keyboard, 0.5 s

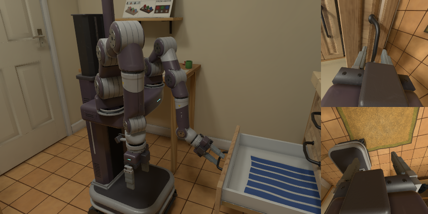R -92 553 660, 0 100 0, -44 0 -90, 94. L 280 663 912, 77 50 -40, -45 86 22, 44. Base. Camera 1167, -1 38 92, 100 2 0

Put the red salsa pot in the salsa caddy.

L> a13 r7 w7 j1
